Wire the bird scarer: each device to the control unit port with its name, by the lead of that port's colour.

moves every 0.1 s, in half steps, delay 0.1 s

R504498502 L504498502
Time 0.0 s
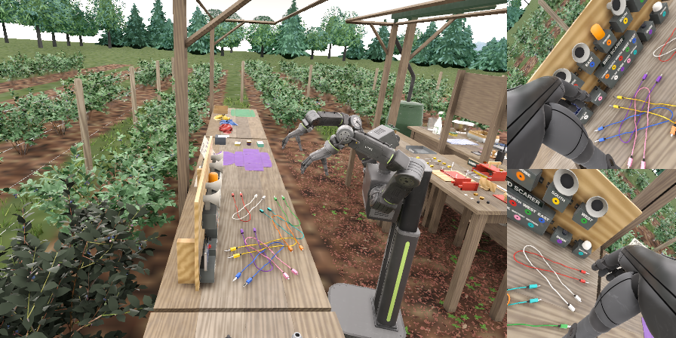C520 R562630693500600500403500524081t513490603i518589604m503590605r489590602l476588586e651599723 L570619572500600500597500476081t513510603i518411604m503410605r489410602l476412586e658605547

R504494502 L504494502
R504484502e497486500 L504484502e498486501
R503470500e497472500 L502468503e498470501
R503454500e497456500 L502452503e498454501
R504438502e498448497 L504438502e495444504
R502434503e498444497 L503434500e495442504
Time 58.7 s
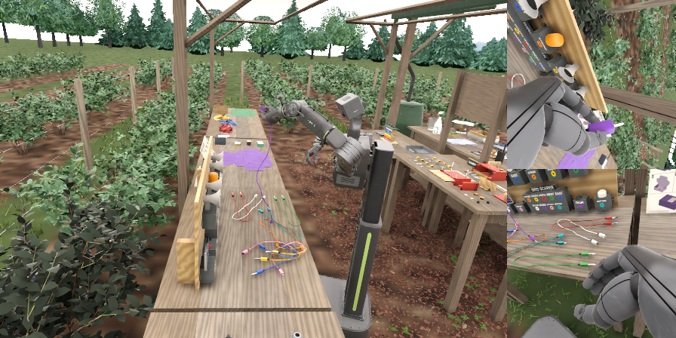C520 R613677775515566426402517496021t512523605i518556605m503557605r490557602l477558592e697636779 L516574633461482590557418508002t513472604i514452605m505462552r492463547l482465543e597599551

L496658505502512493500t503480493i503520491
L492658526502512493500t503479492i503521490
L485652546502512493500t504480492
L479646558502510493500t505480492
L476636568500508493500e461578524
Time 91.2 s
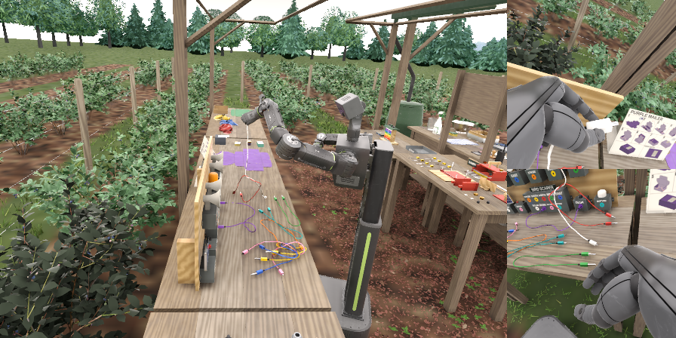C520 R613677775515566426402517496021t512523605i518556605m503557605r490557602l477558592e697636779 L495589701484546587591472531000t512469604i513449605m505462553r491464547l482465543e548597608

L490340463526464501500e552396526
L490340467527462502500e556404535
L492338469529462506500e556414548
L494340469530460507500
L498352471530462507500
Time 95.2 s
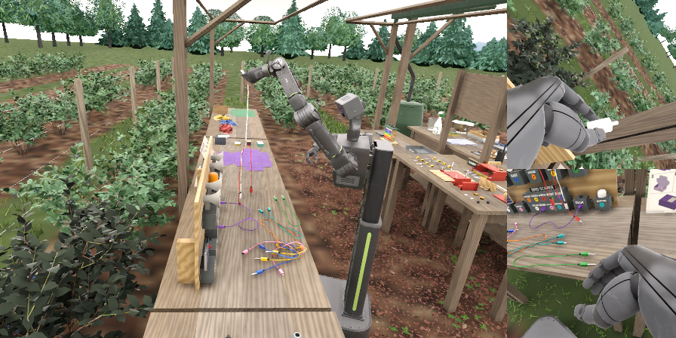C520 R613677775515566426402517496021t512523605i518556605m503557605r490557602l477558592e697636779 L491533691442513581571460558001t512469604i513449605m505462553r491464547l482465543e565571626

hold
hold
hold
hold
hold
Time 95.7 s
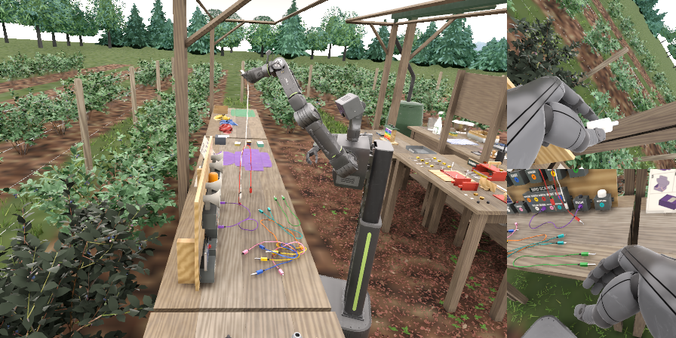C520 R613677775515566426402517496021t512523605i518556605m503557605r490557602l477558592e697636779 L491533691442513581571460558001t512469604i513449605m505462553r491464547l482465543e565571626

hold
hold
hold
hold
hold
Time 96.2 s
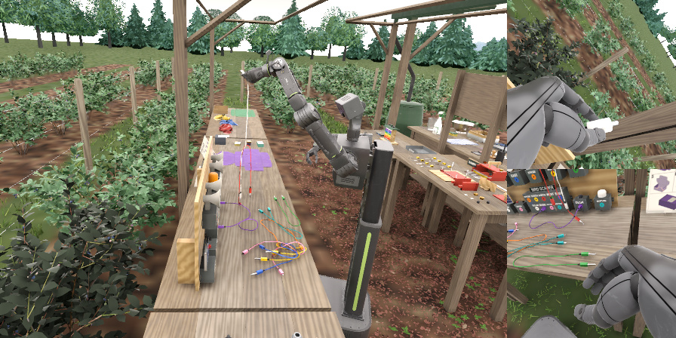C520 R613677775515566426402517496021t512523605i518556605m503557605r490557602l477558592e697636779 L491533691442513581571460558001t512469604i513449605m505462553r491464547l482465543e565571626

R502496496 L502496496
R502486496e500488500 L502486496e503484500
R503470498e498472501 L504470495e503468500
R502450499e498456501 L504450495e504454505
R502436499e498446501 L504434495e506444515
R500432497e498442501 L502432496e506440515
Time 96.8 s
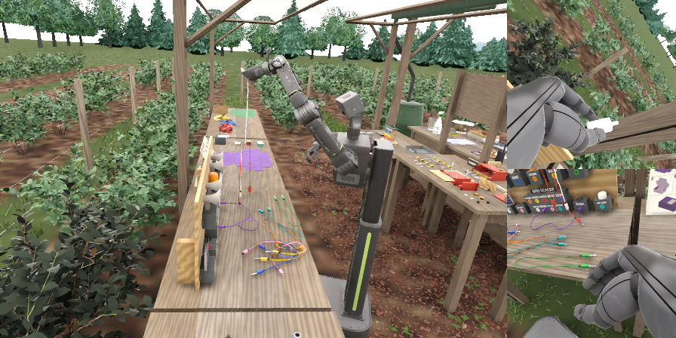C520 R613672775515566426402517496021t512523605i518556605m503557605r490557602l477558592e697631779 L491528691442513581571460558001t512469604i513449605m505462553r491464547l482465543e566565627

R502434496e498442501 L502434496e504440512
R502438496e498442501 L502440496e502442506
R502442496e498444501 L502442496e500444503
R500442497e498442501 L504442495e500444503
R500444497e498444501 L504444495e498444501
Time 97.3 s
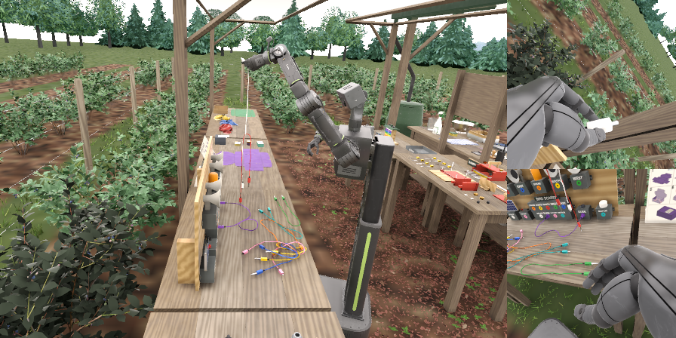C520 R613658775515566426402517496021t512523605i518556605m503557605r490557602l477558592e697620779 L491514691442513581571460558001t512469604i513449605m505462553r491464547l482465543e567553628

R502446499e498444501 L504444495e499446498
R503450498e498444501 L502450496e495446494
R503462498e497450502 L502462496e492454486
R502476496 L502478496
hold
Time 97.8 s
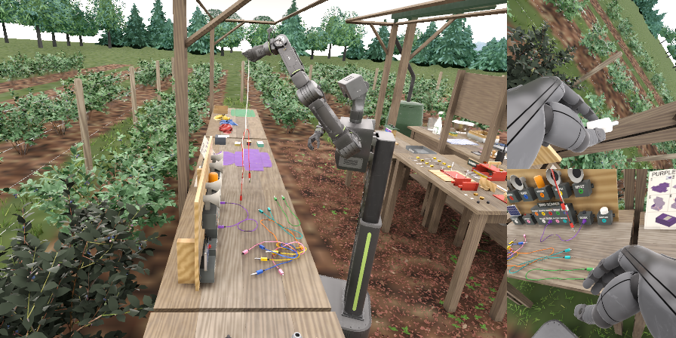C520 R613650775515566426402517496021t512523605i518556605m503557605r490557602l477558592e697609779 L491506691442513581571460558001t512469604i513449605m505462553r491464547l482465543e566543626

hold
hold
hold
hold
hold
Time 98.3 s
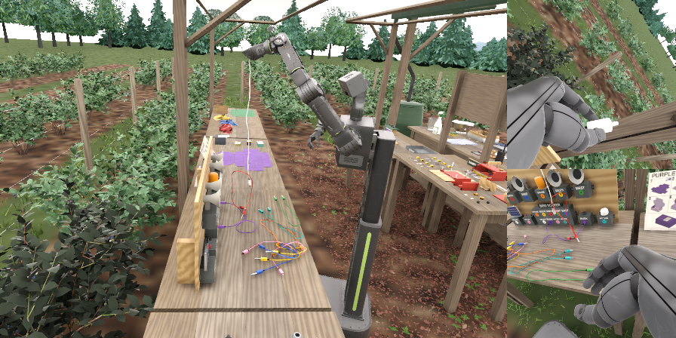C520 R613649775515566426402517496021t512523605i518556605m503557605r490557602l477558592e697609779 L491505691442513581571460558001t512469604i513449605m505462553r491464547l482465543e566543626

hold
hold
hold
L502498496
hold
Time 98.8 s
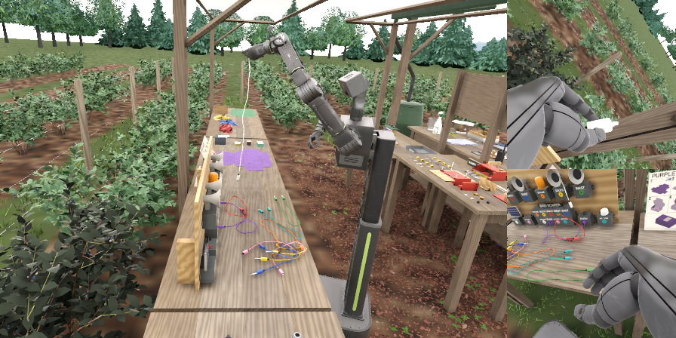C520 R613649775515566426402517496021t512523605i518556605m503557605r490557602l477558592e697609779 L491505691442513581571460558001t512469604i513449605m505462553r491464547l482465543e566543626

hold
hold
hold
hold
hold
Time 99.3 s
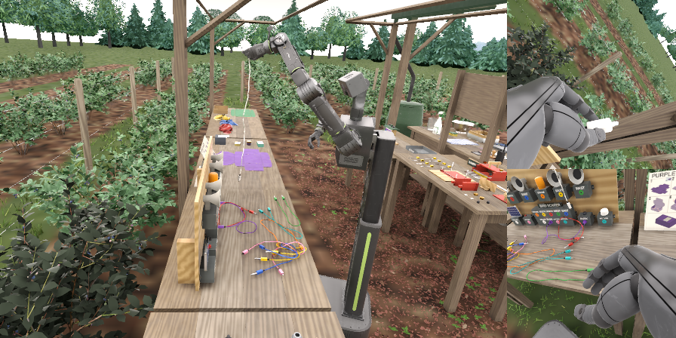C520 R613649775515566426402517496021t512523605i518556605m503557605r490557602l477558592e697609779 L490505691442513581571460558001t512469604i513449605m505462553r491464547l482465543e566543626

hold
hold
hold
hold
hold
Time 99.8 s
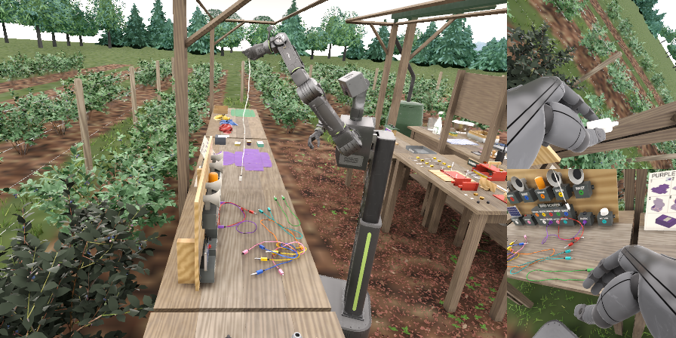C520 R613649775515566426402517496021t512523605i518556605m503557605r490557602l477558592e697609779 L491505691442513581571460558001t512469604i513449605m505462553r491464547l482465543e566543626

hold
hold
hold
hold
hold
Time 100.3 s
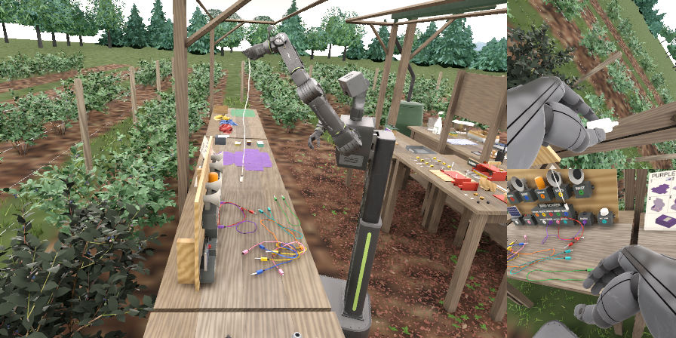C520 R613649775515566426402517496021t512523605i518556605m503557605r490557602l477558592e697609779 L490505691442513581571460558001t512469604i513449605m505462553r491464547l482465543e566543626

hold
hold
hold
hold
hold
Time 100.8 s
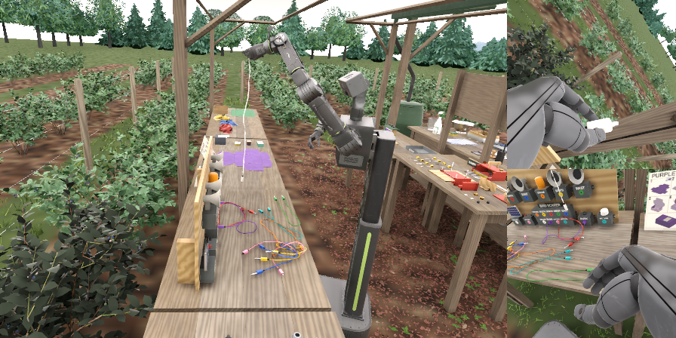C520 R613649775515566426402517496021t512523605i518556605m503557605r490557602l477558592e697609779 L490505691442513581571460558001t512469604i513449605m505462553r491464547l482465543e566543626

hold
hold
hold
hold
hold
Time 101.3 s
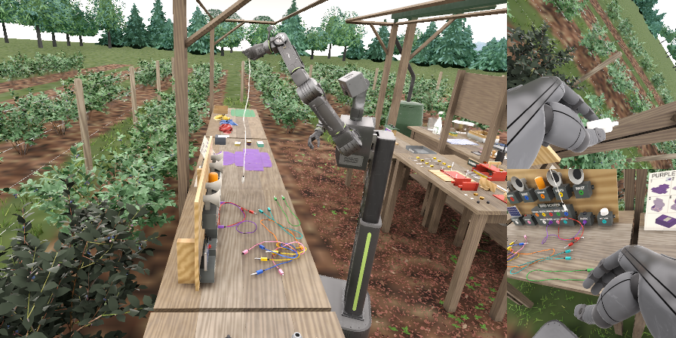C520 R613649775515566426402517496021t512523605i518556605m503557605r490557602l477558592e697609779 L490505691442513581571460558001t512469604i513449605m505462553r491464547l482465543e566543626

hold
hold
hold
hold
hold
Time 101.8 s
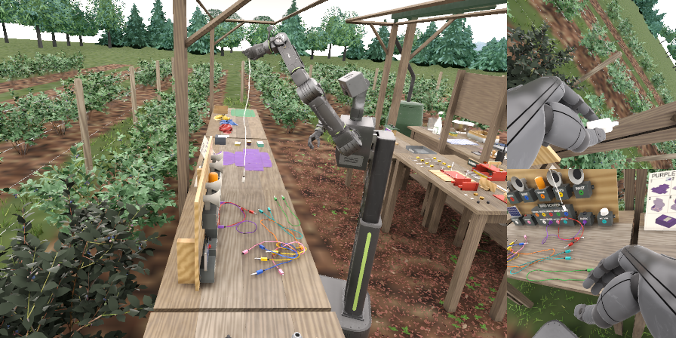C520 R613649775515566426402517496021t512523605i518556605m503557605r490557602l477558592e697609779 L490505691442513581571460558001t512469604i513449605m505462553r491464547l482465543e566543626

hold
hold
hold
hold
hold
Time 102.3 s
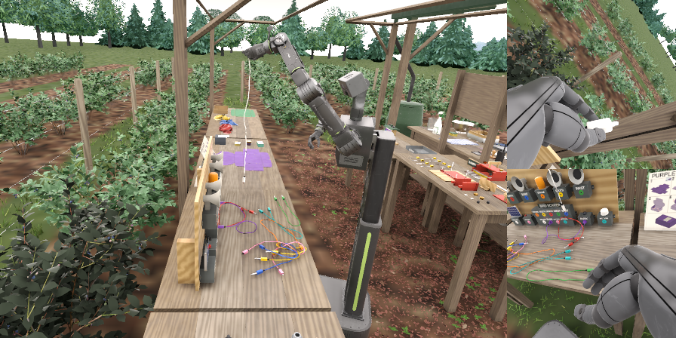C520 R613649775515566426402517496021t512523605i518556605m503557605r490557602l477558592e697609779 L490505691442513581571460558001t512469604i513449605m505462553r491464547l482465543e566543626

hold
hold
Lt502480492i504522490
hold
hold
hold
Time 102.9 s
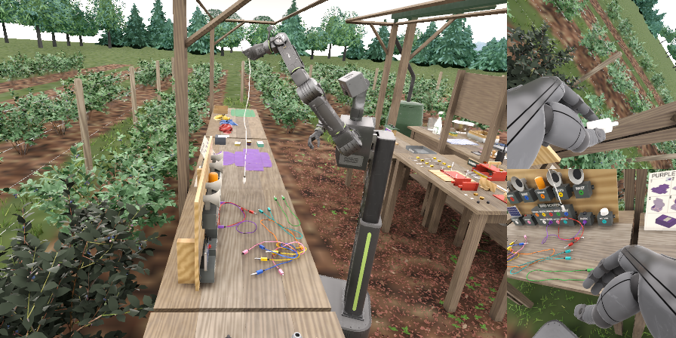C520 R613649775515566426402517496021t512523605i518556605m503557605r490557602l477558592e697609779 L490505691442513581571460558001t512469604i513449605m505462553r491464547l482465543e566543626

hold
hold
hold
R500500497 L504502495
R500510497e498512501 L504510495e500512500
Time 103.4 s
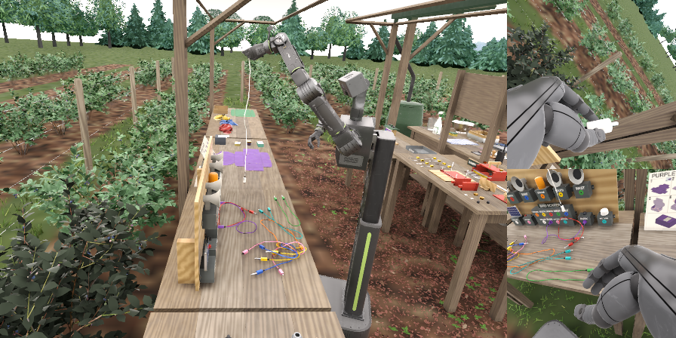C520 R613649775515566426402517496021t512523605i518556605m503557605r490557602l477558592e697609779 L491505691442513581571460558001t512469604i513449605m505462553r491464547l482465543e566543626

R500526497e498528501 L502526496e500528503
R503544498e498544501 L502544496e498544501
R502560499e498552501 L502560496e495556494
R502566499e497556502 L502568496e494560489
R502564496e498558501 L502564496e495560494
